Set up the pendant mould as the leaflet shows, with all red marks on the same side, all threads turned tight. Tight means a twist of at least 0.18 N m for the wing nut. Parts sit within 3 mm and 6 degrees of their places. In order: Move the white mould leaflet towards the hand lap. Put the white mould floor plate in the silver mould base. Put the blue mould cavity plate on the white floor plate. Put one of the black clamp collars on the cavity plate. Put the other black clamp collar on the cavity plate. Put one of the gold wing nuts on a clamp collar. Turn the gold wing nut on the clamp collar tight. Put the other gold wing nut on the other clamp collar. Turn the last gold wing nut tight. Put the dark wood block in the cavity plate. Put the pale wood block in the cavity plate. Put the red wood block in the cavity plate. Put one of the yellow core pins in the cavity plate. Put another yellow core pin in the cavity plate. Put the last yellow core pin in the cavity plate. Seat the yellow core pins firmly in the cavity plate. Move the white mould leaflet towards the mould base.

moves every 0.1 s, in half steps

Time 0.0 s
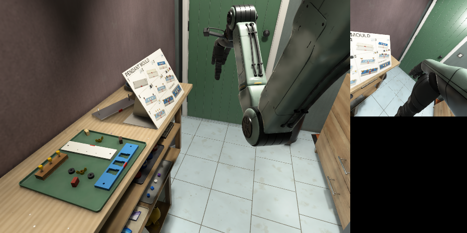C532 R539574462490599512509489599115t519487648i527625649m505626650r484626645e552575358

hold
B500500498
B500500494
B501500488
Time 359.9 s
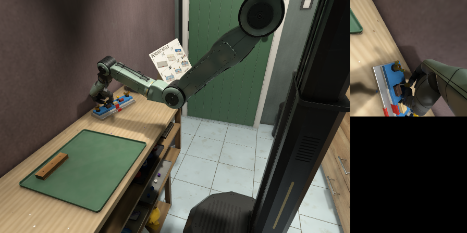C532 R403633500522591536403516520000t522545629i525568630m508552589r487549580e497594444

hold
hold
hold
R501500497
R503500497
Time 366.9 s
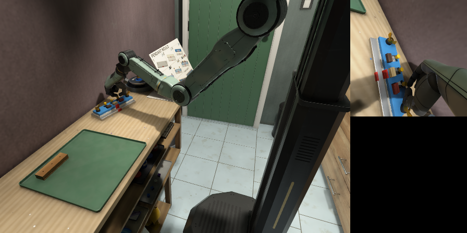C532 R416631518513593534401512507000t522545629i525568630m508552589r487549580e506597454

R500474500
R498472501498502501500t500498500i500502500
R489470499485506507500t500494500i499506500
R478470497472510511500t500491500i499509500
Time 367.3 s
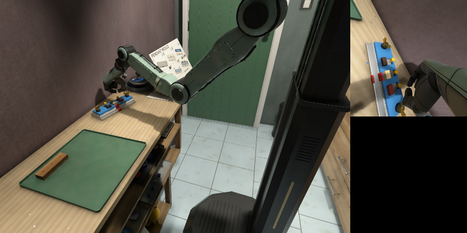C532 R414625517511595529401509508000t522543629i525570630m508552589r487549580e504595456

R474474498466514513500t500489501i499510500
R474482498465516516500t500492500i499508500
R478488497471514516500
R485490499481510513500
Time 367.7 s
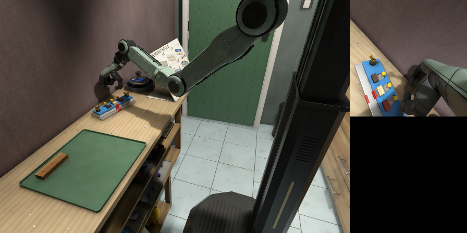C532 R408621516503600505402502518015t522532629i523581630m508552589r487549580e502589462

R493496498490504508500
R497498499497502503500
R500500500
hold
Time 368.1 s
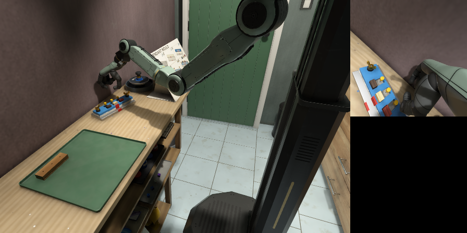C532 R407620515500600500402500520016t522532629i523581630m508552589r487549580e502589462

hold
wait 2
R500496500
R500486500e500486500
R500472500e500470500
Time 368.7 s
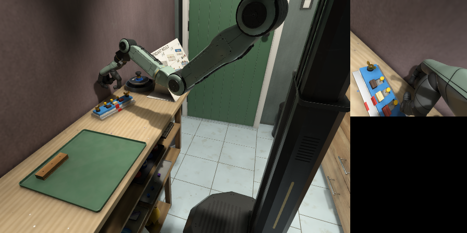C532 R407619515500600500402500520016t522532629i523581630m508552589r487549580e502588462

R500460500e500460500
R500452500e498456501
R500446500e497454503
R500452500e498456501
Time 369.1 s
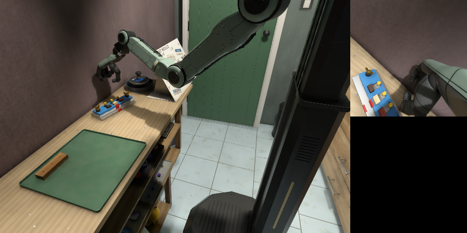C532 R407608515500600500402500520016t522532629i523581630m508552589r487549580e501578463

R500460500e500458500
R500458500e500458500
R500458500e500458500
R500458500e500458500
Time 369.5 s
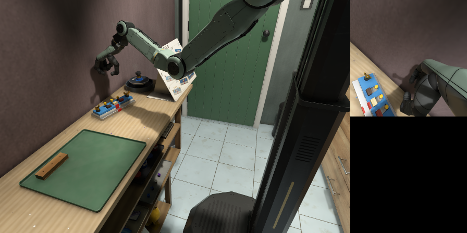C532 R407599515500600500402500520016t522532629i523581630m508552589r487549580e501569463

R499460498e500458500
R500458500e500458500
R500460500e500458500
R500466500e502460499
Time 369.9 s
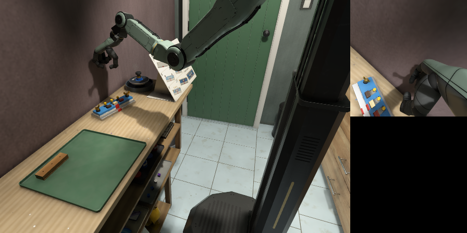C532 R407590515500600500402500520016t522532629i523581630m508552589r487549580e501560463

R502480499e501470497
hold
R500500500
hold
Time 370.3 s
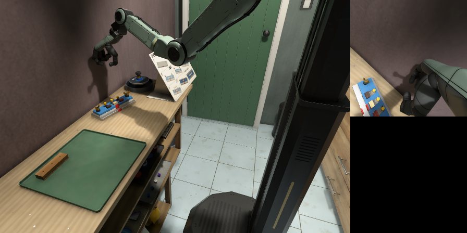C532 R408588515500600500402500520016t522532629i523581630m508552589r487549580e502556462

hold
hold
R524492522502502499500t500498500i500502500
R547486548506506498500
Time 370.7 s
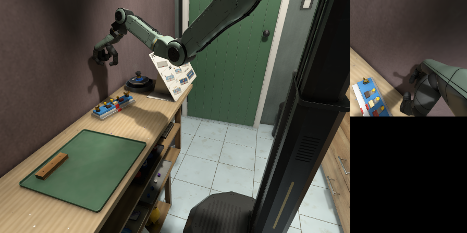C532 R409587517500600501402500520016t522532629i523582630m508552589r487549580e503556463

R569482570508510497500t500498500
R584478582508510497500
R590478588509510497500
R590476588509512497500
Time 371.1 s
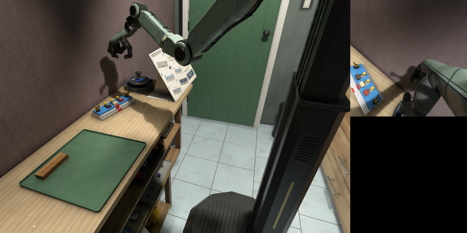C532 R427582535502600507404500528019t522530629i523583630m508552589r487549580e510558469

R588476589509512495500
R588476589509512495500
R588478589509512495500
R588478589509512495500
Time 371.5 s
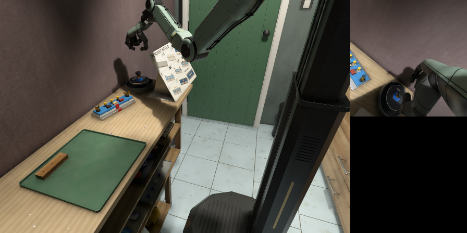C532 R446577555505599513407500536019t522530629i523583630m508552589r487549580e517556476

R588478589509512495500
R588476587511512494500
R584476584511510494500
R578480577509510495500
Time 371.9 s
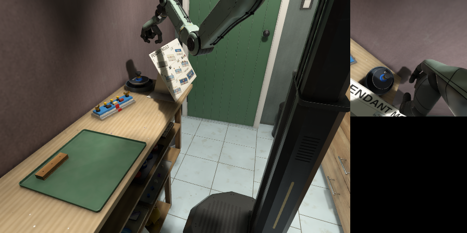C532 R466572575510598519410500544019t522530629i523583630m508552589r487549580e524552485

R561484562508508497500
R541490541506506498500
R520492521
R506498504
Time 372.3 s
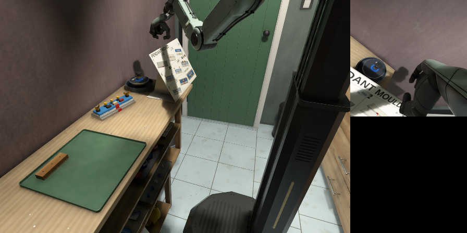C532 R476570585512597522412500548019t522530629i523583630m508552589r487549580e528549490

hold
hold
hold
R508516493t500502500i500498500
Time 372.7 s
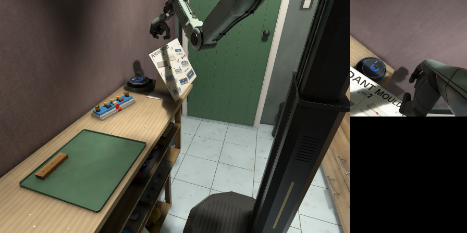C532 R476570585512597523412500548019t522530629i523583630m508552589r487549580e528549489

R517532488500502500500t500505500i500495500
R523542486
R523542486t500505500i501495500
R522540489t500506500i501495500
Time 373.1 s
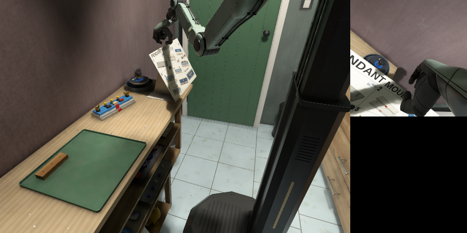C532 R480578582513597523413500549012t522535629i523578630m508552589r487549580e531555485

R518532492t500507500i501495500
R511518496t500501500i500495500
Rt499500500
Rt499500500
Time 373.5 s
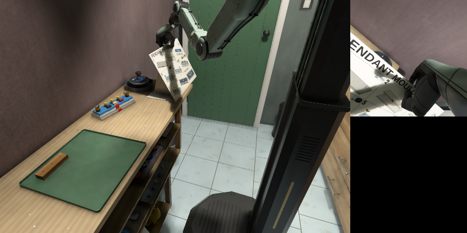C532 R483583581512597523413500549004t522539629i524572630m508552589r487549580e533558483

Rt500502500i500497500
Rt501504500i501495500
Rt500505500i500499500
Rt500504500i500501500
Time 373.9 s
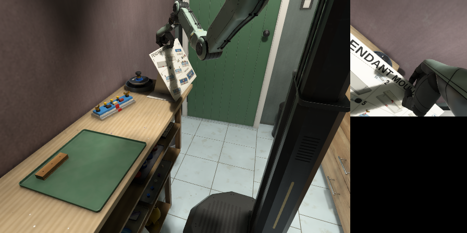C532 R483583581513597523413500549000t522543629i524569631m508552589r487549580e533558483

Rt500504500
Rt500504500
Rt500504500
Rt500504500
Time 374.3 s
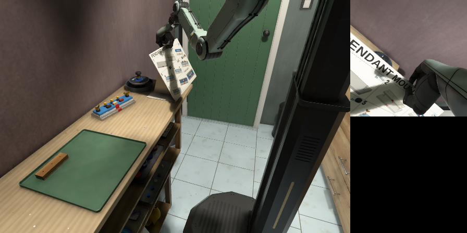C532 R483583581513597523413500549000t522547629i524571631m508552589r487549580e533558483

Rt501502498i501496498r500500499
Rt502507495i502490495m500500497r500500497
Rt502513491i503485491m500500496r500500496
Rt502514491i502485491
Rt502515492i502486492m500500496r500500497
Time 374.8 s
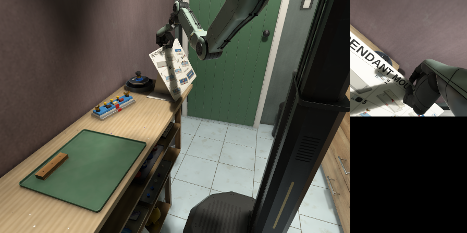C532 R483583581513597522413500549000t522548628i524569630m508552586r487549576e533558483

Rt503514492m500500496r500500497
Rm500500496r500500497
Rm500500496r500501497
Rm500500496r500501497
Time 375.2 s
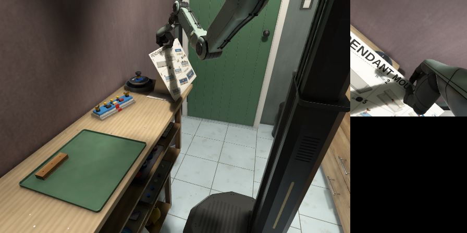C532 R483583581513597522413501549000t522548628i524569630m508552581r487549572e533558483

hold
Rm500501497r500501497
hold
R499498498
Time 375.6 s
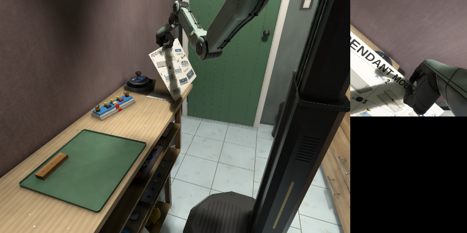C532 R483583581513597522413501549000t522548628i524569630m508553577r487550569e533558483

Rm500501499r500501498
hold
hold
R518488492
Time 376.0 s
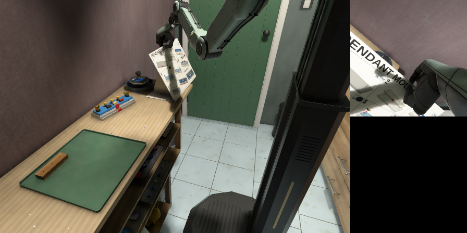C532 R483583581513597522413501549000t522548628i524569630m508554576r487551567e533558483

R541478482
R563470473
R575464467
R570462464
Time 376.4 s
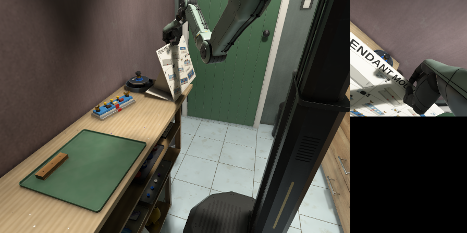C532 R495576576513596523413500549000t522549628i525567629m508554576r487551567e539562480

R554464465t503515491i503487493
R529470461497498499500
R508476453497494499500
R488480437499488498500
